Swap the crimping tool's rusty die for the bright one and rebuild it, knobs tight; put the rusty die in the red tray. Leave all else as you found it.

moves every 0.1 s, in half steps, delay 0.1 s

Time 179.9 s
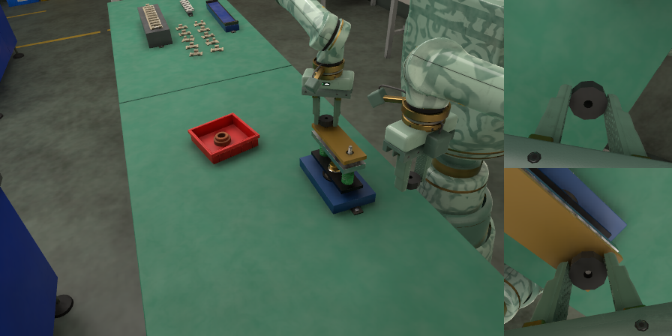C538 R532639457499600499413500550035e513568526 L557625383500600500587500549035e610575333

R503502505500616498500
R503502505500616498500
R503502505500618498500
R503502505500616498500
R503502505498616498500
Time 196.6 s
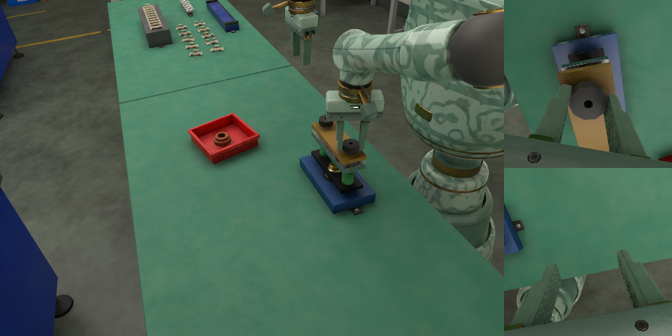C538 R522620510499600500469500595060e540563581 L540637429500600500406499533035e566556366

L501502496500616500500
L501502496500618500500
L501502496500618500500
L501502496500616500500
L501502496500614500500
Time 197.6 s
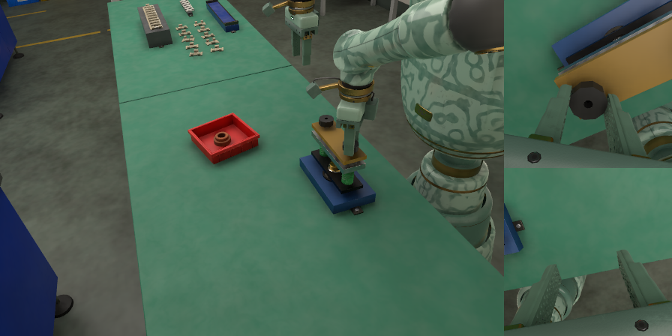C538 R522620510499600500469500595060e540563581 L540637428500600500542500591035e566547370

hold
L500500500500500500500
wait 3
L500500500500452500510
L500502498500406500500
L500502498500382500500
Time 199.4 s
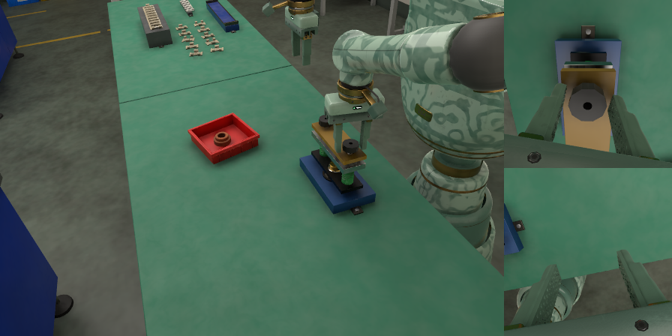C538 R522620510499600500469500595060e540563581 L540638428500600500402500481045e566559365

L500500500498384500500
L500500500498386500500
L502500500500386500500
L502500500500382500500
L500498500500382500500
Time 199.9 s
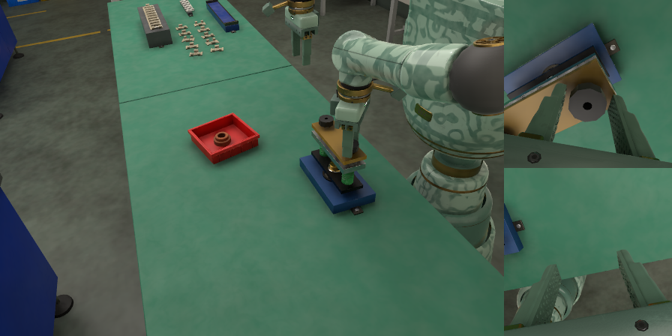C538 R522620510499600500469500595060e540563581 L540638428500600500478500403045e568568363

L500498500498384500500
L500500502498386500500
L502500502498386502500
L502500500500386502500
L500500500500384500500
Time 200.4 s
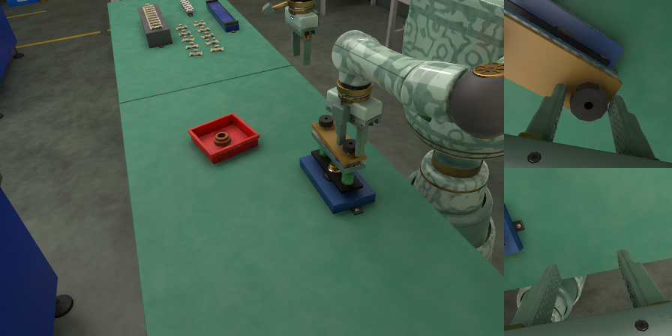C538 R522620510499600500469500595060e540563581 L540638429500600500574500432045e569576362

L500500500500384500500
L500500500500384500500
L502500500500388500500
L502498500500412500500
L502498500500440500500
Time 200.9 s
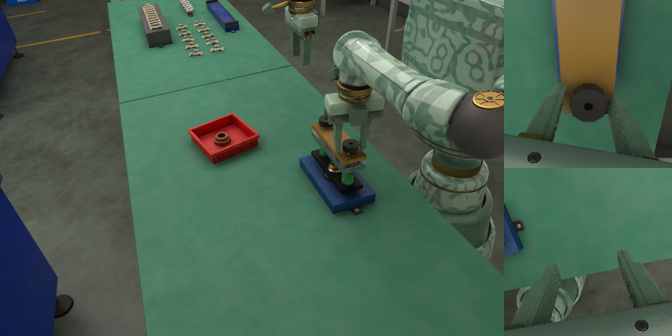C538 R522620510499600500469500595060e540563581 L540638429500600500598500518045e570583362

L500500500500464500500
L500500500500480500460
L500500500500494500460
L502498500500506500460
L500500500500526500490
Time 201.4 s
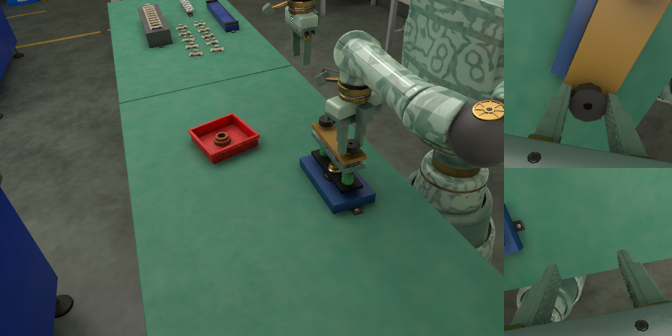C538 R522620510499600500469500595060e540563581 L540638429500600500588500548035e571586363

L500500500500546500490
L500500500500576500490
L500500500500602500500
L500500500500614500500
L500500500500616500500
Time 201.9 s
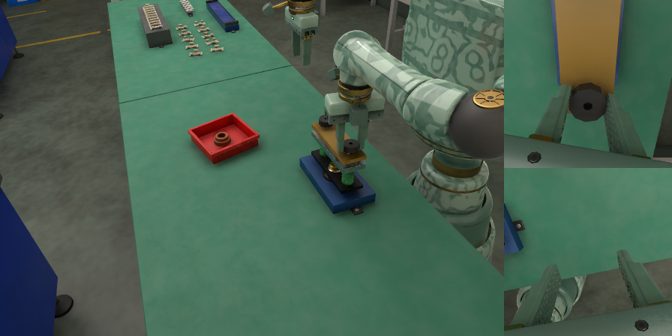C538 R522620510499600500469500595060e540563581 L540638429500600500599500488035e569579362

L500500500500616500500
L500500500500616500500
L500500500500618500500
L500500500500616500500
L500500500500616500500
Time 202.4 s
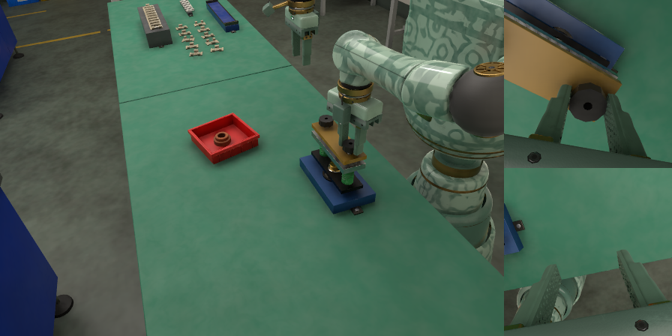C538 R522620510499600500469500595060e540563581 L540638429500600500539500408035e568570363

L500500500500616500500
L500500500502616500500
L500500500502616500500
L500500500502618500500
L500500502502616500500
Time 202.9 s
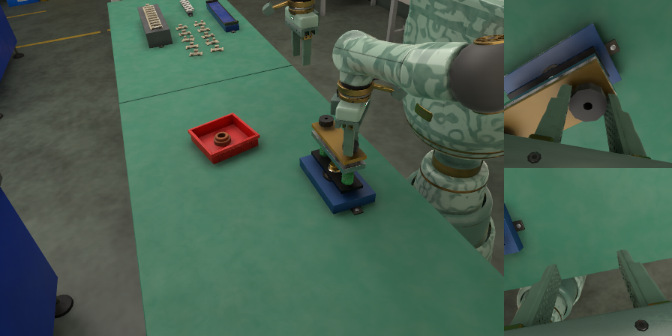C538 R522620510499600500469500595060e540563581 L540638428500600500440500420035e567562364

L500500502502618500500
L502500502502618498500
L502500502502616498500
L502502502502616498500
L502502500500618498500
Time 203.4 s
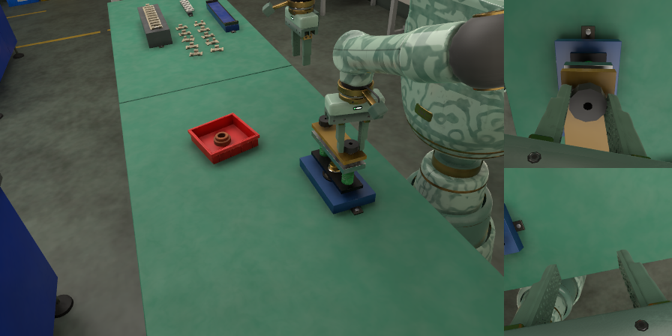C538 R522620510499600500469500595060e540563581 L540638428499600500400500501035e566557366

L502502500500616498500
L502502500500616498500
L502502500500616498500
L502502500500616498500
L502502500500616498500
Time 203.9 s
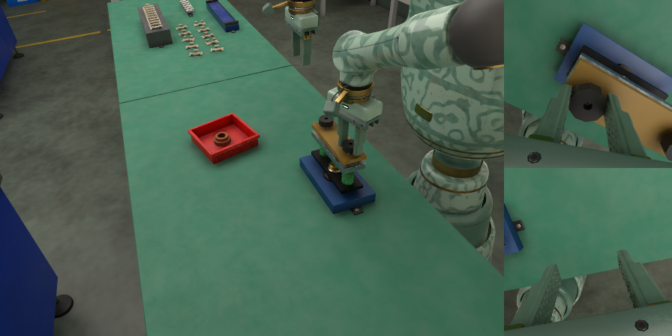C538 R522620510499600500469500595060e540563581 L540638428499600500452500588035e566551369

L502502500500618498500
L502502500500608500500
L502502500500570500500
L502502500500528498500
hold
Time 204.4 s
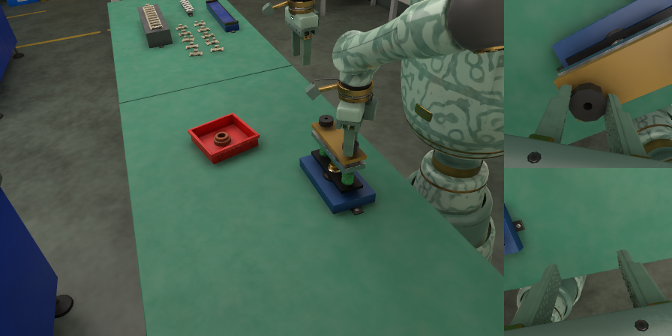C538 R522620510499600500469500595060e540563581 L540638429500600500540500592035e565547371

L502502500500500500500
hold
hold
L500500500500500500500
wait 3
L502500500500452500510
L502500500500404500500
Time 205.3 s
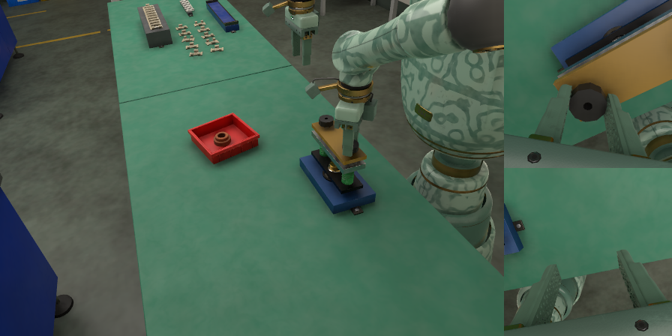C538 R522620510499600500469500595060e540563581 L540638429500600500540500592037e565548371

L502500498500384500500
L502500500500384500500
L502500500500384500500
L500500500500382500500
L500500500498382500500
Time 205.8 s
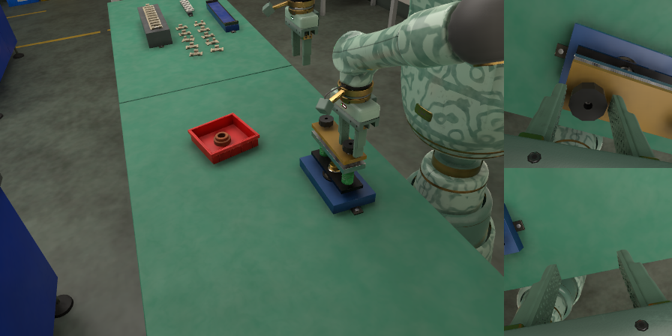C538 R522620510499600500469500595060e540563581 L540638429500600500442500582045e566553368

L500500500498384500500
L502500500500386500500
L500498500500384502500
L502498500500384500500
L500500500500384500500
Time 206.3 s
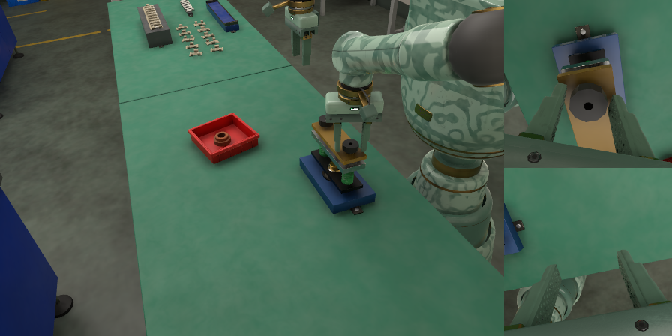C538 R522620510499600500469500595060e540563581 L540638429500600500400500501045e566557366

L500500500498386500500
L500500500498384500500
L502500500500384502500
L502500500500384502500
L500498500500384500500
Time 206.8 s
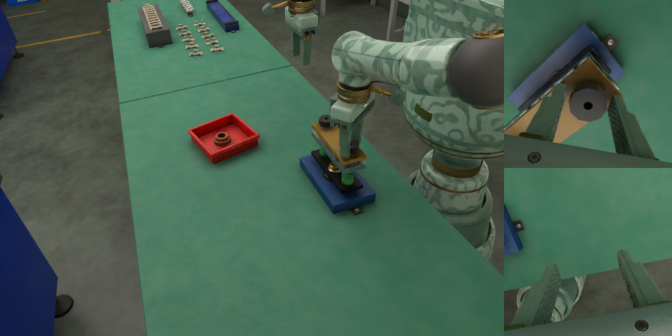C538 R522620510499600500469500595060e540563581 L540638429500600500449500414045e567564364

L500498500500384500500
L502500500498384500500
L502500500498382500500
L500500500500384500500
L500500500500384500500
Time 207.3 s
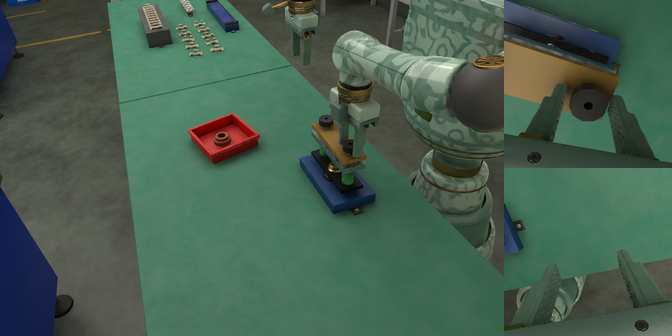C538 R522620510499600500469500595060e540563581 L540638429500600500558500419045e568573362

L500500500500386500500
L500500500498384500500
L502500500498386500500
L502498502500390500500
L500498500500412500500
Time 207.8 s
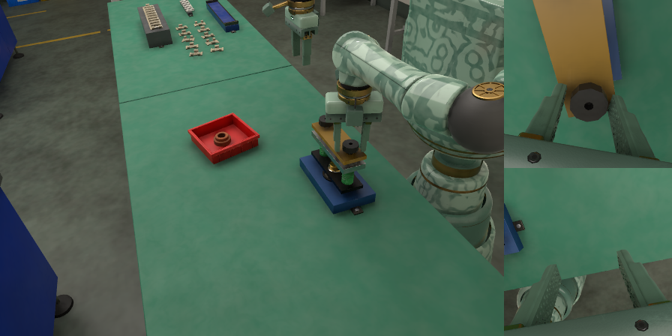C538 R522620510499600500469500595060e540563581 L540638429500600500600500508045e570582363

L500500500500440500500
L502500500500464500500
L502500500500480500460
L500500500500494500460
L500500500500506500465
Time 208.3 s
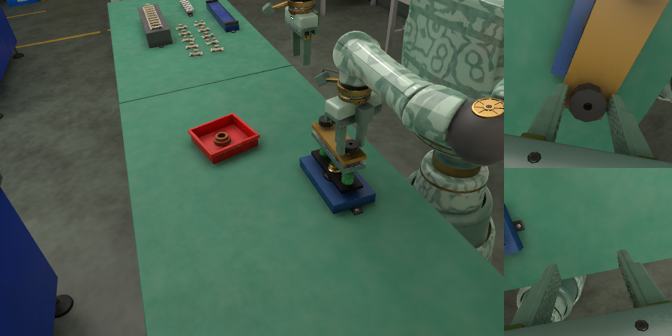C538 R522620510499600500469500595060e540563581 L540638429500600500588500548035e571585363

L500500500500526502500
L500500500500546500500
L500500500500576500500
L500500500500602500500
L500500500500614500500
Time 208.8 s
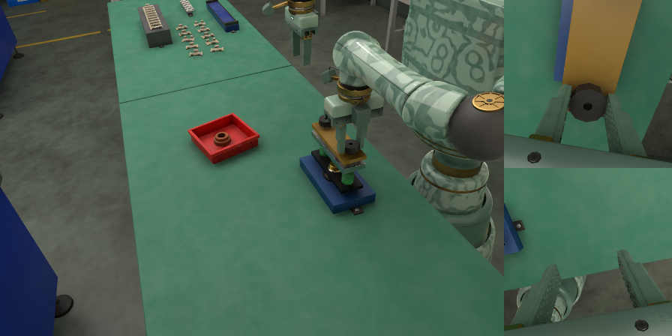C538 R522620510499600500469500595060e540563581 L540638429500600500600500508034e569581362

L500500500500616500500
L500500500500618500500
L500500500500614500500
L500500500502616500500
L500500500502616500500
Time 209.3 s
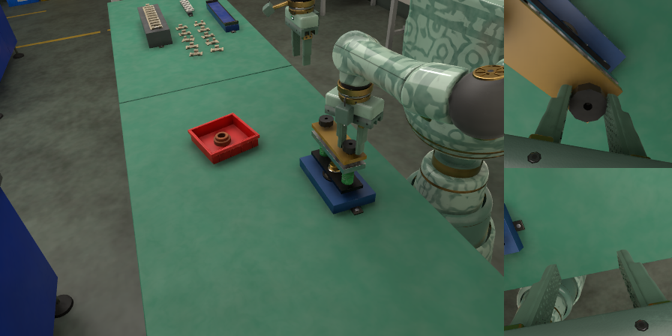C538 R522620510499600500469500595060e540563581 L540638429500600500565500424034e568573363

L500500500500616500500
L500500500502616500500
L500500500502618500500
L500500500502616500500
L500500502502618500500
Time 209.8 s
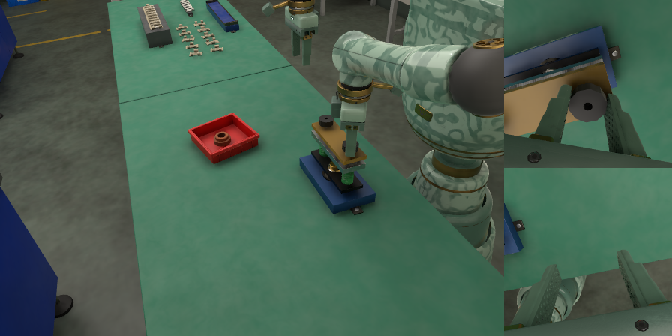C538 R522620510499600500469500595060e540563581 L540638428500600499468500405034e567565364

L500502502502616500500
L500502502502616500500
L500502502502614498500
L502502502502616498500
L502502502502618498500
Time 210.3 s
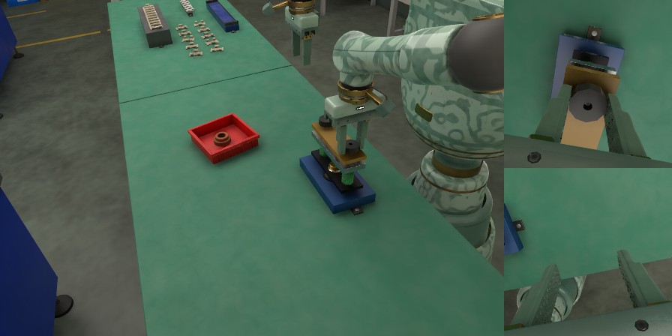C538 R522620510499600500469500595060e540563581 L540638428500600499402500480034e566558366

L502502502502616498500
L502502502502616498500
L502502500500618498500
L502502500500618498500
L502502500500616498500
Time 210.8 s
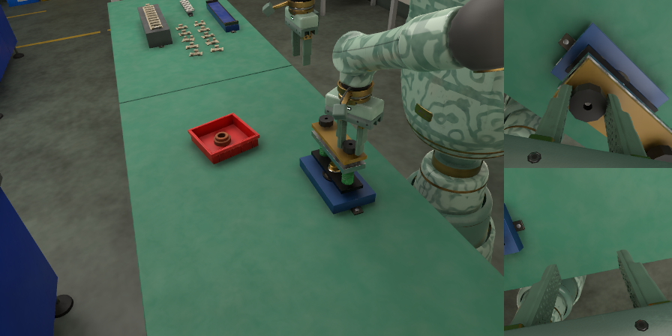C538 R522620510499600500469500595060e540563581 L540638428500600500435500576034e566552368

L504502501500616500500
L504502501500616500500
L504502501500608498500
L504502501500568498500
L502502500500528500500
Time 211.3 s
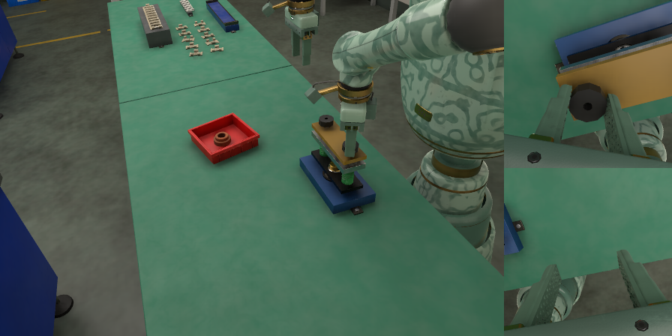C538 R522620510499600500469500595060e540563581 L540638429500600500537500593034e565547371

hold
hold
L502502498500452498511
L502502498500406500500
L502500500500384500500
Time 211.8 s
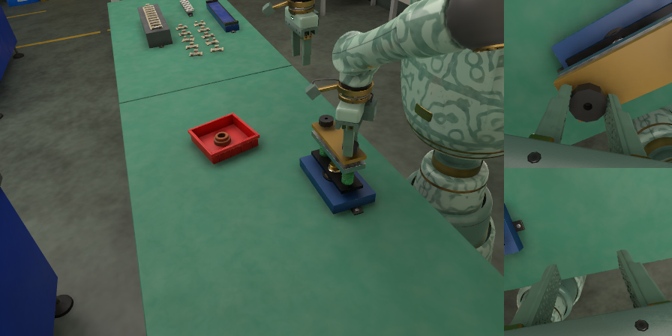C538 R522620510499600500469500595060e540563581 L540638429500600500523500597046e565548370

L502498500500382500500
L502500500500382500500
L502500500498384500500
L502500500498384500500
L500498500500384500500
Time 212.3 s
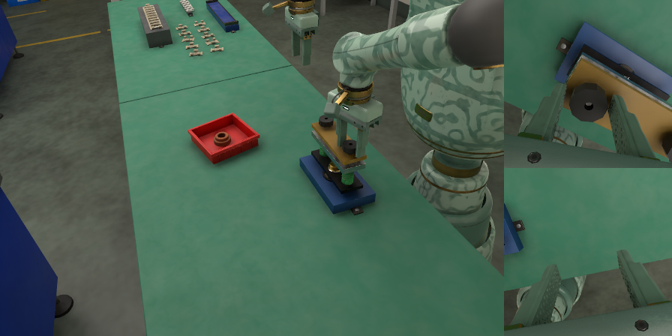C538 R522620510499600500469500595060e540563581 L540638429500600500434500575045e565552368

L500500500500384500500
L500500500500382500500
L500500500500384502500
L500498500498384502500
L502498500498384500500
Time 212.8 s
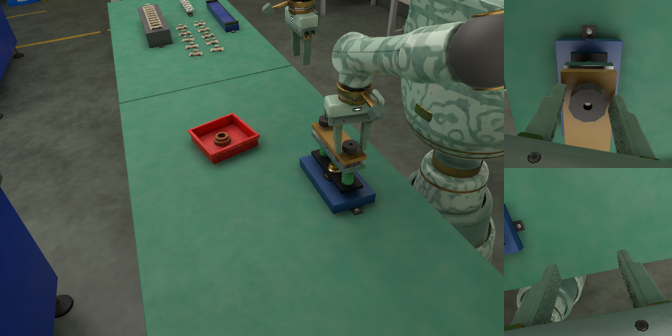C538 R522620510499600500469500595060e540563581 L540638428500600500402500481045e566558366

L502500500500384500500
L500500500500384500500
L500500500500384500500
L500500500500384500500
L502500500498384500500
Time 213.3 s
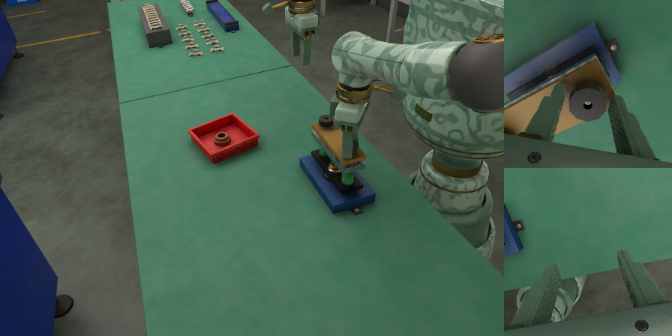C538 R522620510499600500469500595060e540563581 L540638429500600500468500405045e567565364

L502498500498382500500
L500498500498384502500
L500500500500384502500
L502500500500384500500
L502500500500384500500
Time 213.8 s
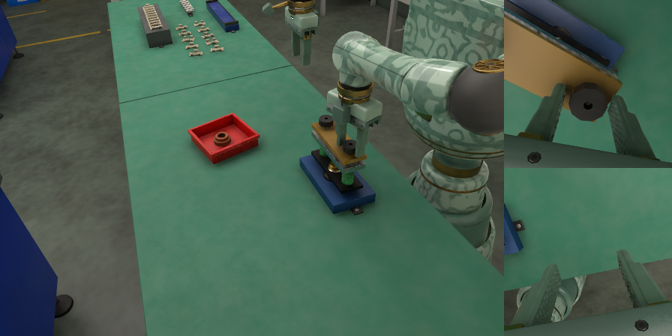C538 R522620510499600500469500595060e540563581 L540638428500600500566500425045e568573363

L500500500500384500500
L500500500500386500500
L502500500500388500500
L502500500500412500500
L500500500500440500500
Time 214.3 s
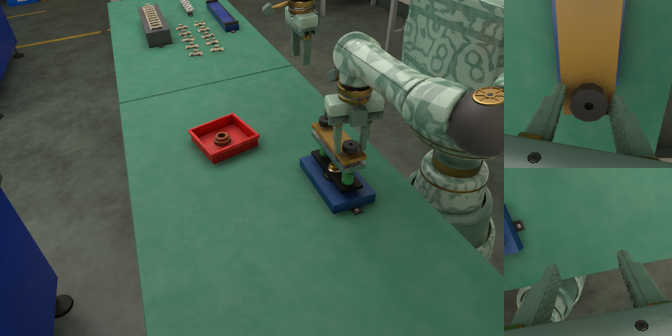C538 R522620510499600500469500595060e540563581 L540638428500600500596500526045e570584362

L500498500500466500500
L502498500500482500460
L502500502500494500460
L500500500500506500466
L500500500500526500500
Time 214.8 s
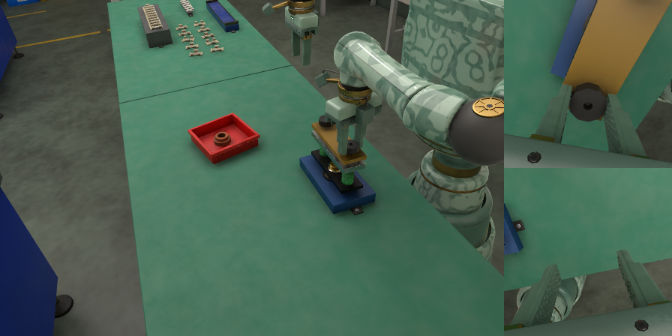C538 R522620510499600500469500595060e540563581 L540638428500600500588500548034e571585363

L500500500500546500500
L500500500500576500500
L500500500500602500500
L500500500500614500500
L500500500500616500500
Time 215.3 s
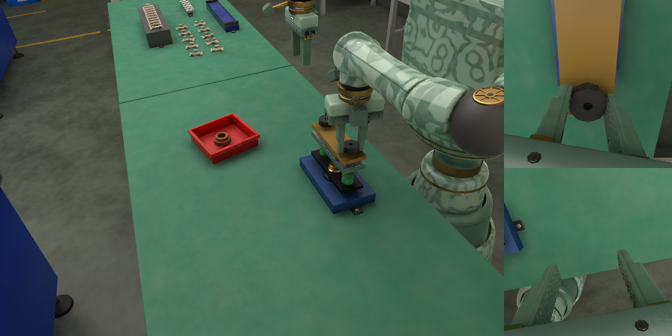C538 R522620510499600500469500595060e540563581 L540638429500600500599500488034e569578362

L500500500500618500500
L500500500500616500500
L500500500500616500500
L500500500500616500500
L500502500500616500500
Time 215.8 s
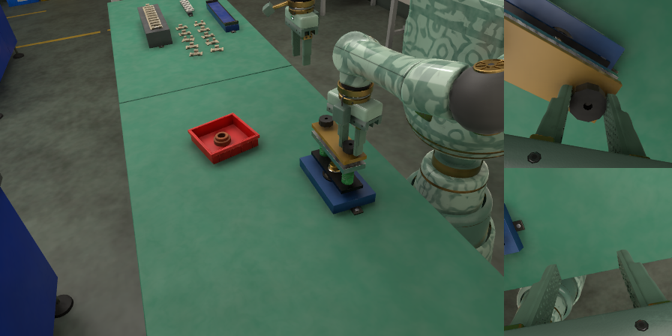C538 R522620510499600500469500595060e540563581 L540638429500600500539500408034e568569363

L500502500500616500500
L500502500500616500500
L500502500500616500500
L500502500502616500500
L500502500502616500500
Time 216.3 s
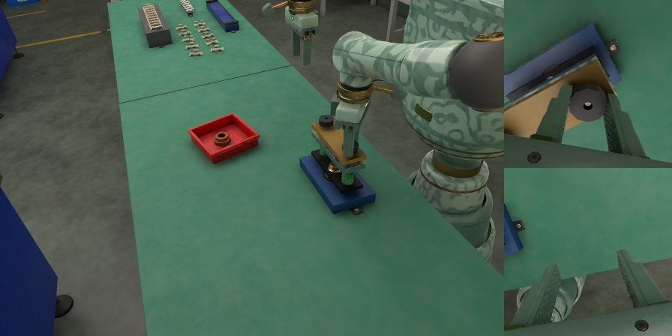C538 R522620510499600500469500595060e540563581 L540638428500600500440500420034e566562365

L500502500500616500500
L502502502500618498500
L502502502502618498500
L502502502502618498500
L502502500500618498500
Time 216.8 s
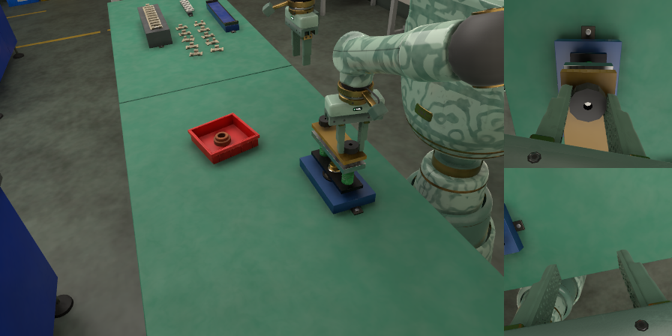C538 R522620510499600500469500595060e540563581 L540638428499600500400499501034e566556367

L502502500500616498500
L502502500500616498500
L502502500500616498500
L502502500500618498500
L502502500500616498500
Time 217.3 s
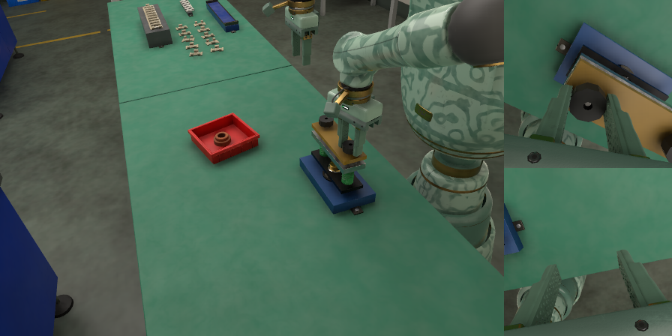C538 R522620510499600500469500595060e540563581 L540638429499600500461500592034e565550370

L502502500500616498500
L502502500500608498500
L502502500500570498500
L502502500500530500500
hold
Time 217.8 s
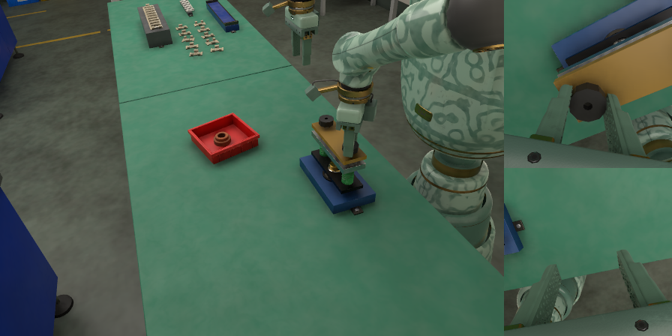C538 R522620510499600500469500595060e540563581 L540638429500600500542500591034e565547371

hold
L500500500500500500500
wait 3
L502500500500452500511
L502502500500404500500
L502502500500384500500
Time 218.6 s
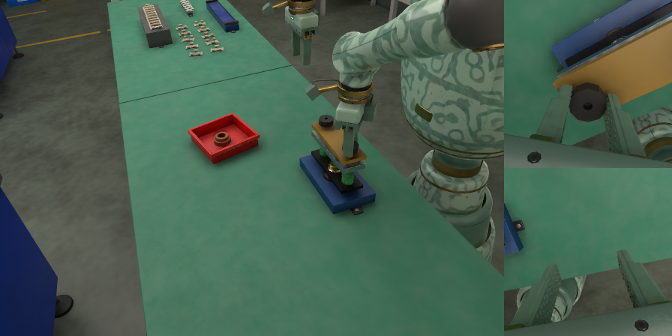C538 R522620510499600500469500595060e540563581 L540639429500600500523500597045e565548371

L502500498498382500500
L502498500500384500500
L500500500500382500500
L500500500500384500500
L500500500500386500500
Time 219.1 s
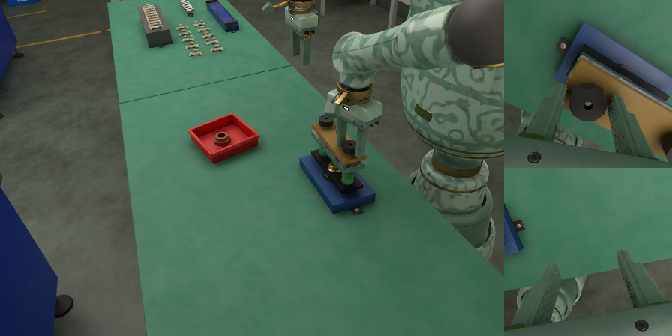C538 R522620510499600500469500595060e540563581 L540639429500600500426500568045e565553368

L502500500500384500500
L502498500498384500500
L500498500498384500500
L500500500500382500500
L502500500500384502500
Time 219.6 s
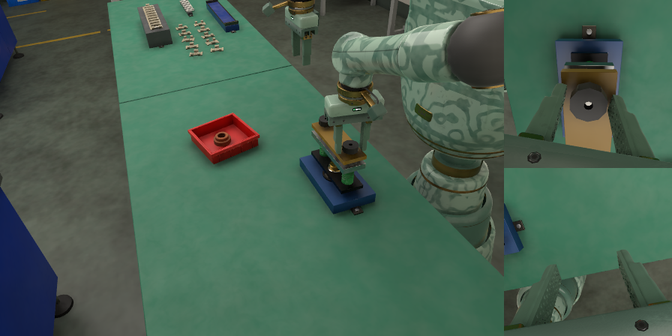C538 R522620510499600500469500595060e540563581 L540639429500600500405500470045e566559366

L502500500498384502500
L500500500500384500500
L500500500500384500500
L500500500500384500500
L502500500498384500500
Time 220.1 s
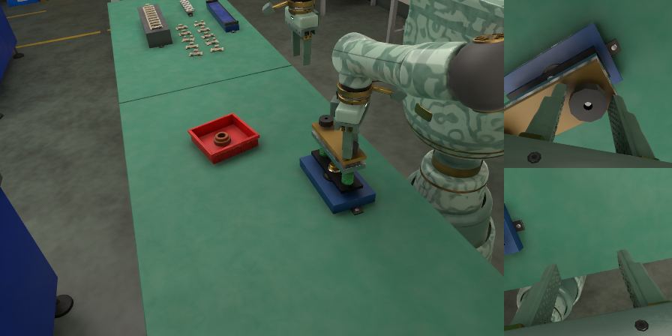C538 R522620510499600500469500595060e540563581 L540639429500600500478500403045e567566364

L500498500498384500500
L500498500500384500500
L500500500500382502500
L502500500500388500500
L502500500500422500500
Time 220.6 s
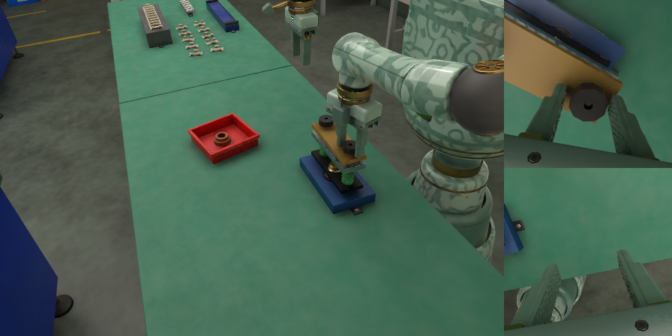C538 R522620510499600500469500595060e540563581 L540639428500600500573500432045e569575362

L502500500500464500460
L500500500498490500460
L500498500500502500490
L500498500500510500490
L500498500500522500490
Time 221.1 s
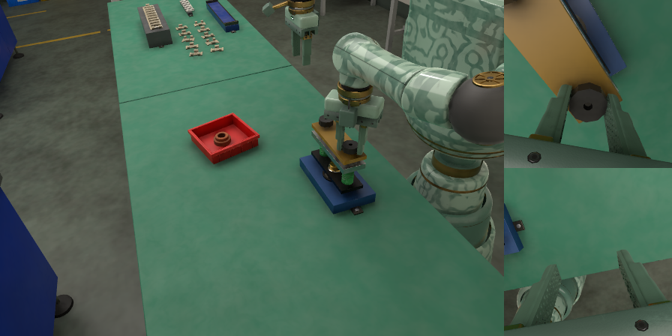C538 R522620510499600500469500595060e540563581 L540639428500600500588500452034e569576362

L500498500500558500500
L500498500500594500500
L500500500500612500500
L502500500500616500500
L502500500500616500500
